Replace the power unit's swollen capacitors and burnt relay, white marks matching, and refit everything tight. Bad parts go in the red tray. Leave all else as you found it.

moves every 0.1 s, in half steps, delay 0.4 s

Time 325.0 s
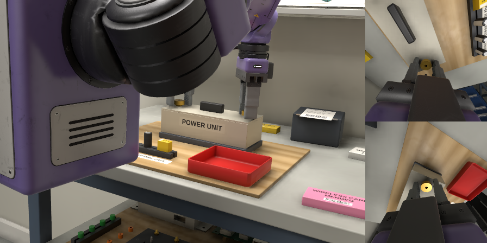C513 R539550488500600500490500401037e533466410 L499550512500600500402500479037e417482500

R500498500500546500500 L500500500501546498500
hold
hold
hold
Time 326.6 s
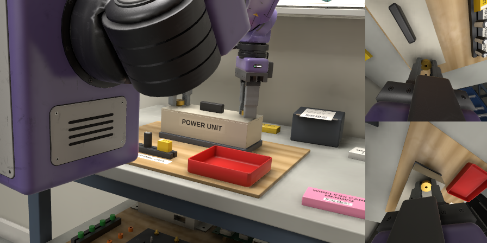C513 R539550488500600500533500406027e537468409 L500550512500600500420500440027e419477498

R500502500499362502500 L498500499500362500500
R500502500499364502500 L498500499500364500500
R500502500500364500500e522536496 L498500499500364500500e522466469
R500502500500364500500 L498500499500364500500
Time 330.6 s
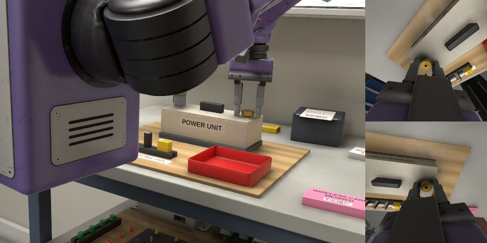C513 R539550488500600500591500458037e541472408 L500550512500600500487500401037e421472495

R498500499500636500500 L499500497500636500500e487542518
R500500500500636500500 L500500500500636500500
R500498500500636500500e462480510 L500500500501636498500
R500498500500636500500 L500500500500636500500
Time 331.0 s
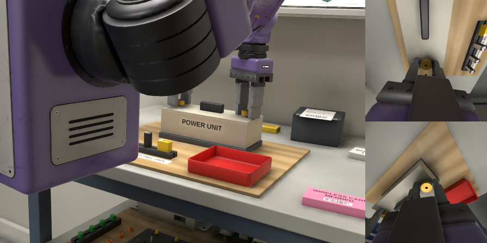C513 R539550488500600500531500405037e536467409 L500550512500600500419499442037e418479499

R500498500500628500500 L501500498500628500500e495538511
R500500500500590500500 L500500500500590500500
R500500500501546498500 L499500502500546500500
hold
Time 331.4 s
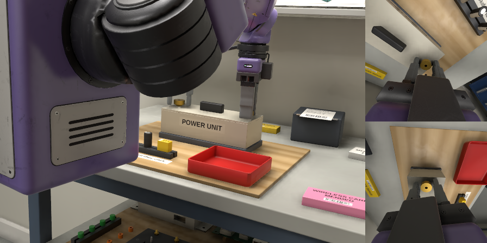C513 R539550488500600500451500413037e528464411 L500550512500600500402500520037e417485501

R501500498500502500500
R501500498
hold
R500500500500492500485 L501500498500492500485
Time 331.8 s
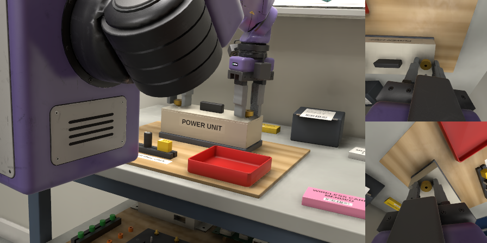C513 R539550489500600500415500447037e525462413 L499550512500600500424500565037e416489502

R498500499500454500500 L500500500500454500500
R498500499500410500500e531512490 L500500500500410500500
R500500500500376500500 L500500500500376500500
R500500500500364500500 L500500500500366500500e502466490
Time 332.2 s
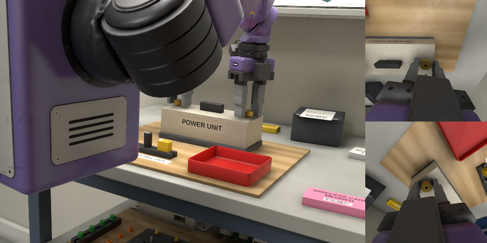C513 R539550488500600500415500448037e525462413 L500550512500600500424500565037e417489502

R498500499500362500494 L500500500501364498500
R498500499500364500500e544524486 L500500500500364500500
R498500499500364500500 L500500500500364500500
R498500499499364502500 L500500500500364500500e510464482
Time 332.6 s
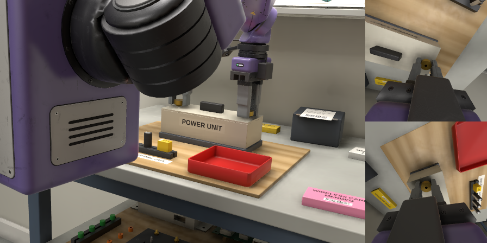C513 R539550488500600500453500412027e530464411 L500550512500600500402500518027e417483501

R498500499499364502500 L500500500500364500500
R498500499499364502500e536532491 L500500500500362500500e513466482
R498500499499364502500 L500500500500362500500
R498500499499364502500 L500500500500364500500
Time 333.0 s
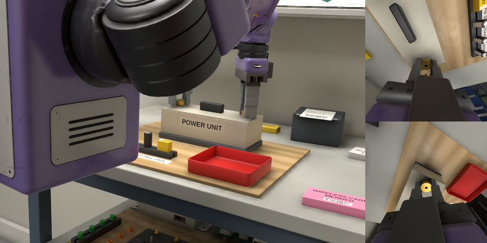C513 R539550488501600500533500406027e537468409 L500550512500600500420500440027e419477498

R498500499499364502500e529536493 L500500500502364501500e519464472
R498500499500364500500 L500500500500364500500
R498500499500362500500 L500500500500364500500
R498500499500362500500e521538495 L500500500500364500500e524466465
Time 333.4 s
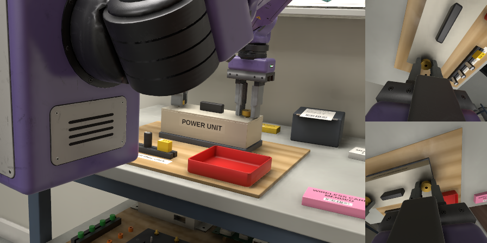C513 R539550488500600500592500460027e543474407 L500549512500600500491500400027e421470494

R498500499500364500500 L500500500500364500500
R498500499500364500500 L500500500500364500500
R500500500500364500500e516536499 L500500500500364500500e529472462
R500500500500362500500 L500500500500364500500
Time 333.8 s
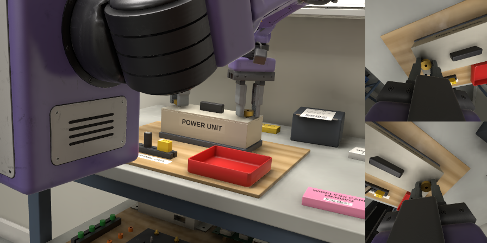C513 R539550488500600500591500541027e547480406 L500549512500600500567500425027e425464488

R500500500500364500500 L500500500500364500500
R500500500500364500500e510536500 L500500500500364500500e531482458
R500500500500364500500 L500500500502364501500
R500502500500364500500 L500500500502364501500
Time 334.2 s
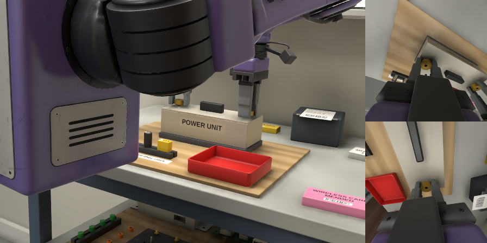C513 R539550488500600500532500595027e550486405 L500549512500600500600500498027e430459482

R500502500500364500500e507536500 L500500500500364500500e534490458
R500502500500372500500 L500500500500372500500
R500502500500408500500 L500500500500410500500
L500500500500454500500
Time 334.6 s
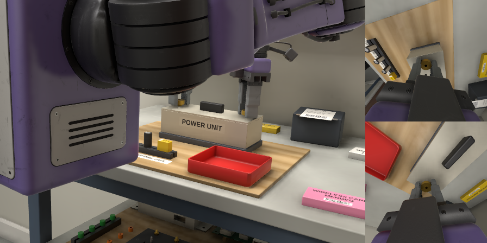C513 R539550488500600500452500588027e551492405 L500549512500600500569500573027e435456474

hold
hold
hold
R500502500500546500510e499492502 L500502500500546500510
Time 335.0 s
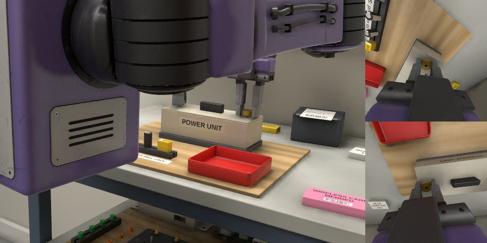C513 R539550488500600500409500541027e552496405 L500549512501600500511500599027e439455469

R500502500500592500500 L500502500500590500500
R500500500500626500500e496472499 L500502500500626500500e468508543
R497498501500634500500 L498500499500634500500
R498498499500636500500e494468498 L498498499500636500500
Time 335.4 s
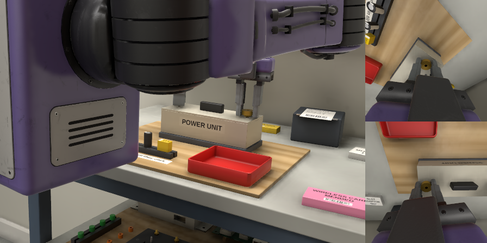C513 R539550488500600500406500535027e552496405 L500549512501600500505500600027e440455468

R500498500500636500500 L500498500500636500500
R501498498500636500500e492470502 L500500500502636501500e468522546
R500498500500634500500 L500500500500634500500
R500500500500634500500 L499500502500634500500
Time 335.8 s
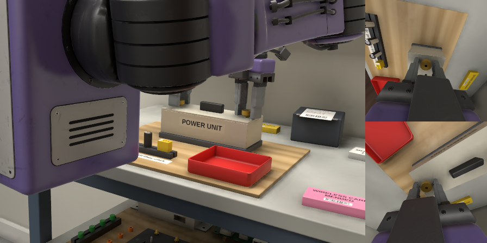C513 R539550488500600500453500588037e551490405 L500550512501600500570500571037e434456476

R500500500500636500500e485466504 L499500502500634500500
R500500500500636500500 L500500500500636500500
R500498500499636502500 L500500500500636500500e474534538
R500498500500636500500 L500500500500636500500
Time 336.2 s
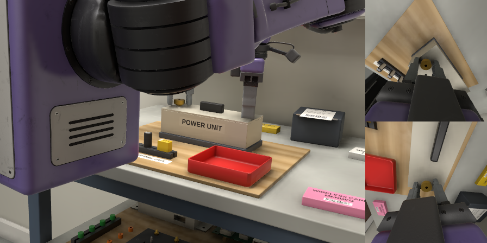C513 R539550488500600500533500594037e549484405 L500550512500600500600500497037e428460484

R500498500500636500500e479470505 L500500500500634500500e476538535
R498500499500634500500 L498500499500634500500
R500500500500634500500 L499500497500634500500
R501500498500634500500e474468506 L500500500500636500500e482538526
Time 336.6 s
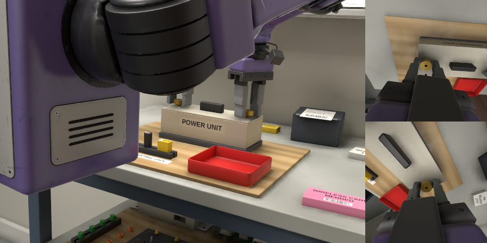C513 R539550488500600500592500540037e546478406 L500550512500600500566500425037e424466490

R500498500500636500500 L500500500500636500500
R498498499500636500500 L499500502500634500500e486542524
R500498500500636500500 L500500500500634500500
R500498500500636500500e467476509 L501500498500636500500
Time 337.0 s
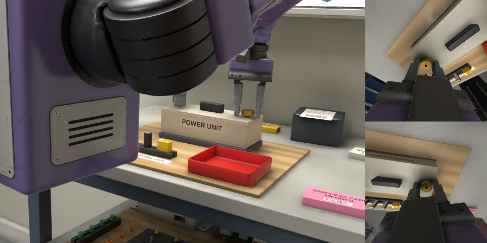C513 R539550488500600500592500460037e541472408 L500549512500600500490500400037e421472495

R500498500500636500500 L500500500501636498500
R500500500500634500500 L501500498501636498500e491540516
R501500498500634500500 L500500500500634500500
R500498500500634500500 L500500500500634500500e494542513
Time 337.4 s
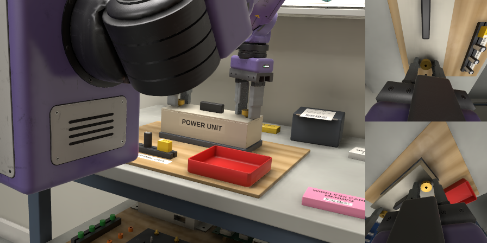C513 R539550488500600500533500406037e536467409 L499550512500600500420499439037e418479499

R500498500500628500500 L500500500500628500500
R500500500500590500500 L500500500500590500500
R500500500501546498500 L500500500500546500500
hold
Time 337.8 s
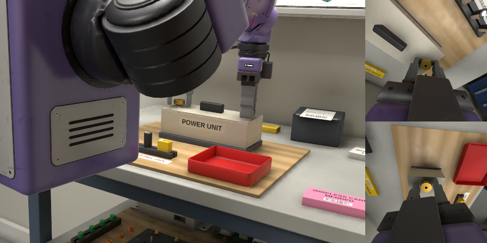C513 R539550488500600500463500407037e531464411 L500549512500600500400500507037e417484501

hold
hold
R500500500500454500485e523508494 L500500500500454500484
R500500500500408500500 L500500500500408500500
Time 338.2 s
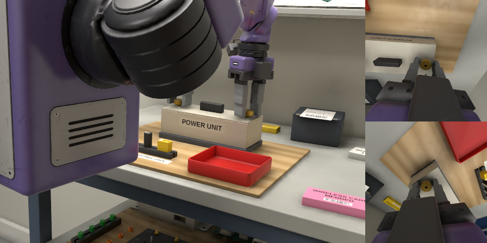C513 R539550488500600500417500445037e525462412 L500550512500600500422500562037e417488502

R500498500499374502500 L500498500500374500500e506468492
R500498500500366500500 L500498500500366500500
R500498500500364500500e542522488 L500498500500364500500e506466487
R500498500500364500500 L500498500502364501500
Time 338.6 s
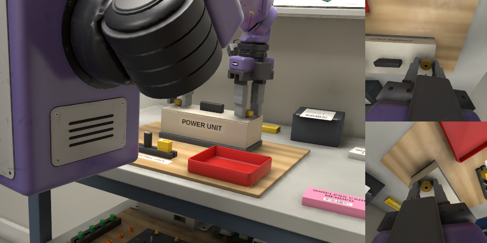C513 R539550488500600500424500435026e527463411 L500550512500600500415500552026e417486502

R500498500499364502500 L500498500502364501500e509464484
R500498500500364500500 L500496500500364500500
R500498500500364500500e538530490 L500496500500364500500
R500498500500364500500 L500496500500364500500
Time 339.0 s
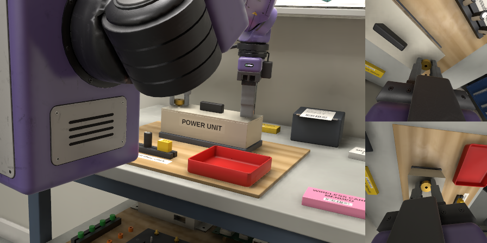C513 R539550488501600500495500400025e534466409 L500550512500600500403500474025e418480499

R500498500500366500500 L500496500500364500500e516462477
R500498500500366500500 L500496500500364500500
R500496500500366500500e526534494 L500496500500364500500
R500496500500364500500 L500496500500364500500
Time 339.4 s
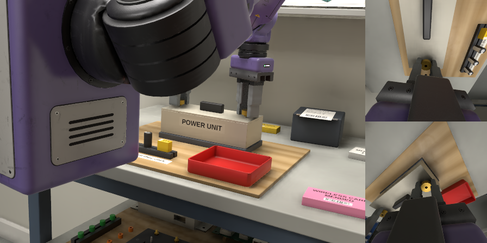C513 R539549488500600500570500429025e541471408 L500550512500600500453500412025e420473496

R500496500500364500500e523538494 L500496500500366500500e521466470
R500496500500364500500 L500496500500366500500
R500496500500364500500 L498494499500366500500
R500496500500364500500e517534497 L498494499500364500500e526468462
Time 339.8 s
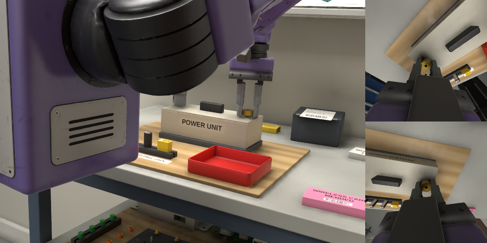C513 R539549488500600500600500502025e545477406 L500550512500600500533500406025e423467491

R498496499500364500500 L498494499500364500500
R498496499500366500500e515538496 L500494500500364500500
R498496499500366500500 L500494500500364500500
R498494499500364500500 L500494500500364500500e529480459
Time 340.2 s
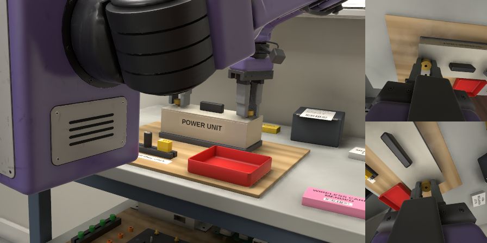C513 R539549488500600500574500568025e548481406 L500549512500600500587500450025e426462487

R498498499500364500500 L500494500502364501500
R500500500500364500500e507536500 L500494500502366501500
R501500498500364500500 L498494499502366501500
R501500498500372500500 L498498499500372500500
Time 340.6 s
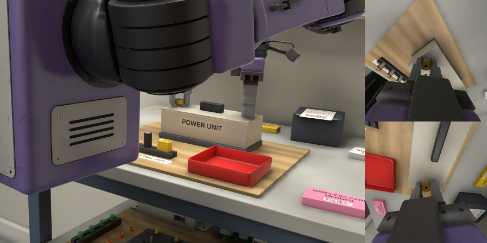C513 R539549488500600500491500600025e551489405 L500549512500600499592500540025e433457478

R500500500500410500500e503524499 L498500499500410500500e517496475
R498500499500454500500 L500500500500454500500
hold
hold
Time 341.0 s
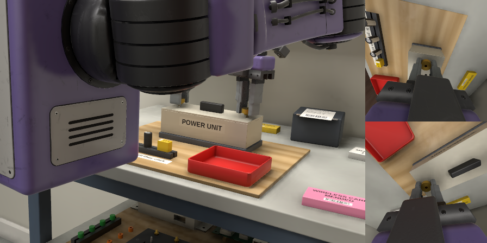C513 R539549488500600500420500561025e552494405 L500548512500600500534500594025e438455470

hold
hold
hold
R498490499500512500500 L495490497500512500500
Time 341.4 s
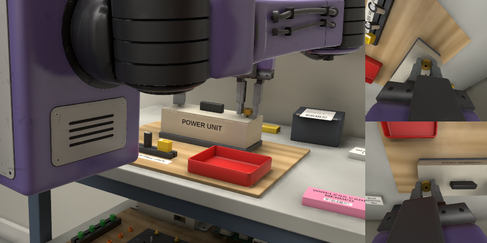C513 R539549488500600500406500535025e552496405 L500549512500600500504500600025e439455469

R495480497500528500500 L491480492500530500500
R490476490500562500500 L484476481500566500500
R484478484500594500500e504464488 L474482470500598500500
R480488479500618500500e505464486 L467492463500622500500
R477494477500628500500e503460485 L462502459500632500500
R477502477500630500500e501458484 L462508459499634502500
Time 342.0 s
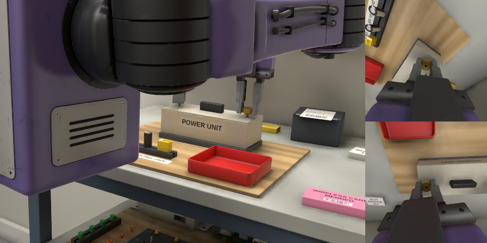C513 R539547488500600500410500544025e552493405 L499547511500600500515500599025e436453469

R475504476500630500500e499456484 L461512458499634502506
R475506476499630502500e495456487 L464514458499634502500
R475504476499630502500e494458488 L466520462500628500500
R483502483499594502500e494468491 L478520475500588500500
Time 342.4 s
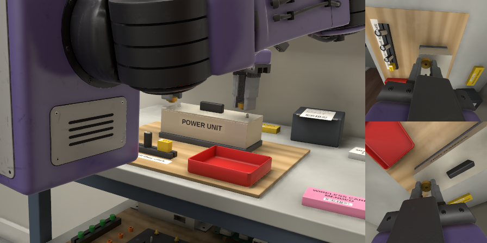C513 R535545485500600500459500591025e553486402 L493546505500600501577499564026e426449473

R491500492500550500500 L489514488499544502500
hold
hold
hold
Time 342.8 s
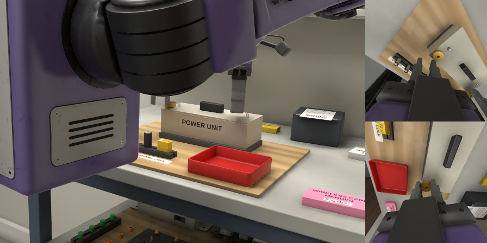C513 R531546481500600500535500594025e552479400 L487548498500600500600500490022e417450479

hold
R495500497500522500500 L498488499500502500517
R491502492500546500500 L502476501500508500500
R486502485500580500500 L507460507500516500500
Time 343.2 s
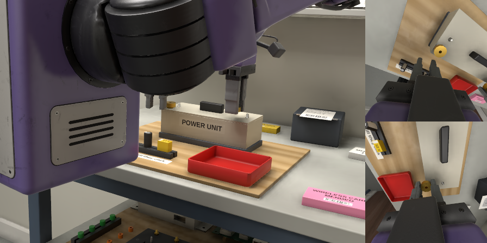C513 R531546480500600500547500588025e552478400 L486550497500600500598500480022e417450480

R482504480500600500500e487462491 L515456517500524500500
R479504478500614500500e484460491 L527464531500534500500
R479506478500618500500e481460492 L538482541500540500500
R481516482499616502500e478462497 L538494541500538500500
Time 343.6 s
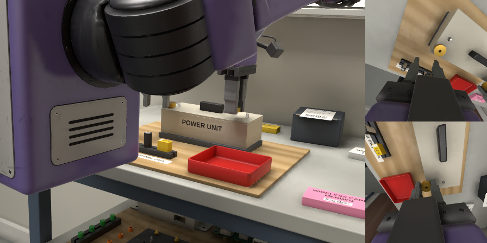C513 R530546480500600500556500583025e551477399 L486548497500600500598500478039e416450480

R486530485499610502500e475468505 L530500533500528500500
R490556490500598500500e478486514 L516500519500516500500
R495578494500584500500
R499588497500566500500
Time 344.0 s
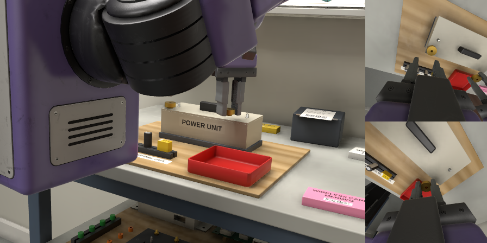C513 R526547476500600501595499533025e549470398 L490542502500600500592500461039e417452482

R501582498500552500500 L500500500
R500562500500532500500
R500542500
R498522499
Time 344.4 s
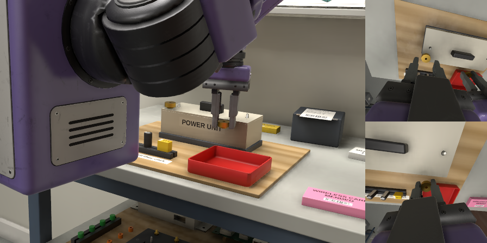C513 R524558474500600500594500467025e544468401 L494542506499600500586500449039e420456484

hold
L500500500
hold
hold
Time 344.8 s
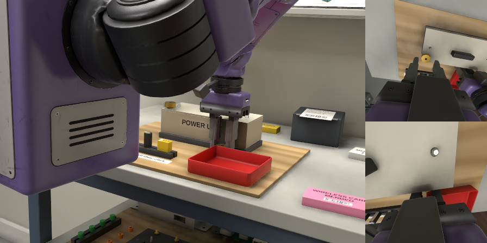C513 R525568474500600500586500450025e543470405 L494542506499600500586500449039e419456484

L500508500
R500500500500502500500 L500518500
L500530500
L500538500
L498538499
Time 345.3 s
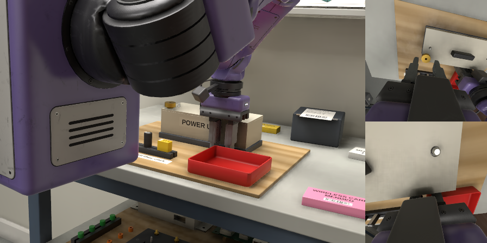C513 R524569474500600500587500450025e543470405 L494542506499600500586500449039e420456484

L498530499
R500498500 L498518499
hold
hold
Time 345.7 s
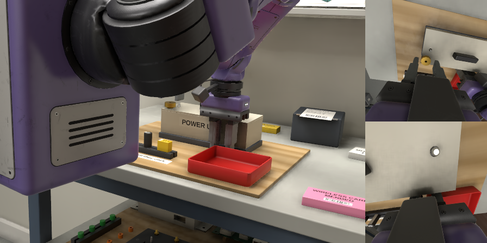C513 R524569474500600500586500449025e542470405 L494547506499600500586500449039e421458485

hold
R500500500
hold
hold
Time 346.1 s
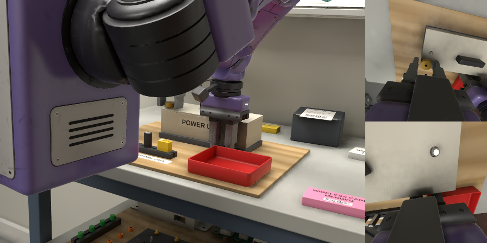C513 R524569474500600500586500449025e542470405 L494550506499600500586500449039e422459486

L500500500500500500483
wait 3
L501492498
L499480497500500500495
L489474488e481486496
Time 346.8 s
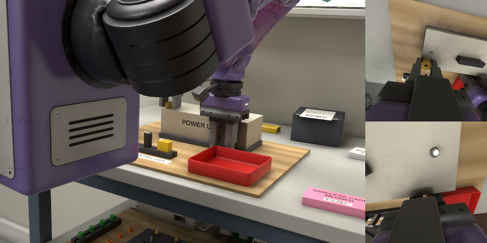C513 R524569474500600500586500449025e542470405 L494550506499600500586500449026e422459486

L474480470e469478493
L462494457e464474492
L458510452e468476490
L464534460e482490497
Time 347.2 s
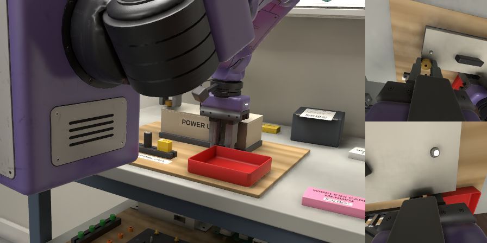C513 R525569474500600500586500449025e542470405 L494548505499600500586500449026e421457485

L478564475e504510508
L491586492e523526516
L498594499e534534518
L500582500e530532516
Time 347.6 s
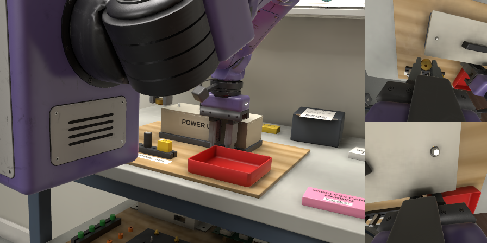C513 R524569474500600500586500449025e542470405 L487549498500600500586500449026e415454484

L500562500
L498536499
L498518499
L500504500
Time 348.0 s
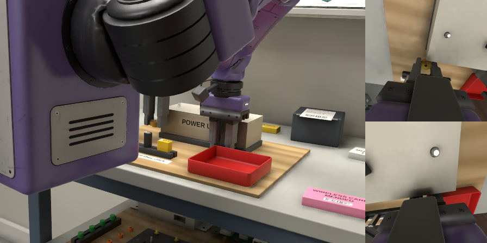C513 R525569474500600500586500449025e542470405 L486564497499600499586501449026e420459487

hold
hold
R500500500500500500510 L500500500500500500510
hold
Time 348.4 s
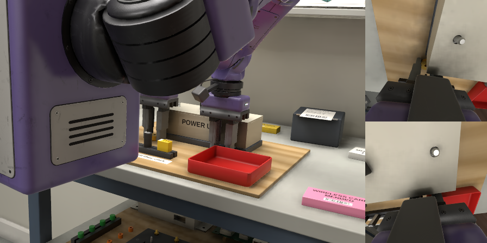C513 R524569474500600500586500449025e542470405 L486569497499600500586500449026e422461488

hold
hold
R500492500e506502495 L500492500
R500482500 L500478500
R500462500 L500452500500504500500
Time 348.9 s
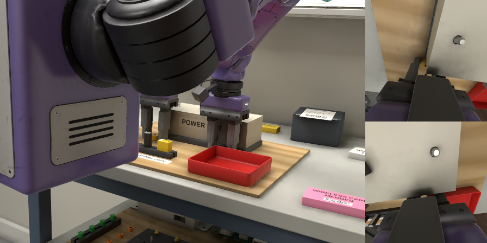C513 R524569474500600500586500449035e542470405 L486569497499600500586500449036e422461488

R501440498 L500424500500510500500
R500416500 L499398497500522500500e455466488
R498398499 L499380497500532500500e449468489
R506400495 L510388500500546500500e460482494
R520416485 L529410503500562500500e486500503
